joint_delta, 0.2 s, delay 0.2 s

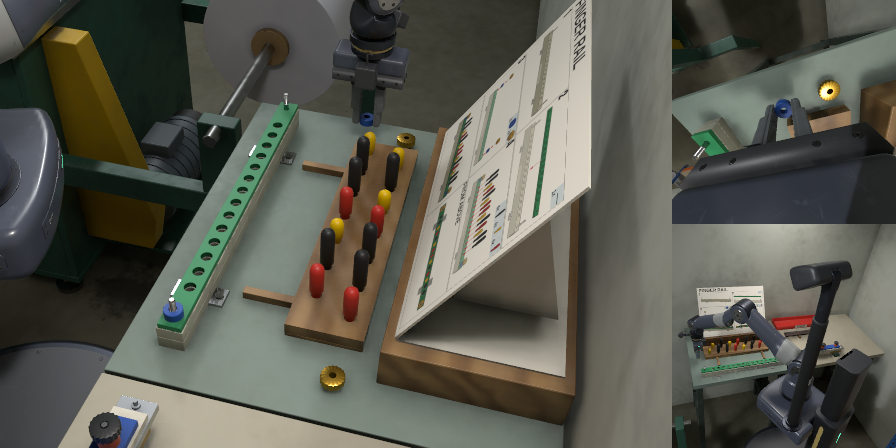R joints -19 68 50 0 61 -47, 637 203 43, 1 0 -100, 92 -40 1, 23. Torso joints 514. Base. Camera 389 -804 745, 15 72 -67, 99 -16 4

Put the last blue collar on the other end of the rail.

R456386673500443543488 B500500500
